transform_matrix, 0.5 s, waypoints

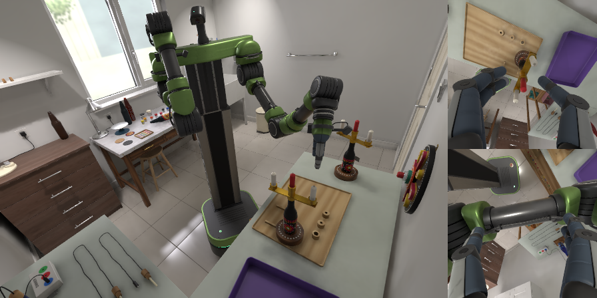R 276 -199 1448, 0 0 -100, 100 0 0, 126, tips 0 -75 146, 12 74 147, -12 74 147. L 711 208 1206, 0 1 -100, 79 -62 -1, 52, tips 0 35 146, 12 -34 146, -12 -34 146. Base. Camera 1209 -219 1662, -83 17 -53, 28 95 -13
right matrix: 0.000 1.000 -0.003 0.276 1.000 0.000 0.000 -0.199 0.000 -0.003 -1.000 1.448; gripper: 0.126; thumb: 0.000 -0.075 0.146; index: 0.012 0.074 0.147; middle: -0.012 0.074 0.147
left matrix: 0.617 0.787 -0.003 0.711 0.787 -0.617 0.005 0.208 0.002 -0.006 -1.000 1.206; gripper: 0.052; thumb: 0.000 0.035 0.146; index: 0.012 -0.034 0.146; middle: -0.012 -0.034 0.146
base: 0.000 0.000 0.000

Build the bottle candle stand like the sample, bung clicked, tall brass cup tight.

done
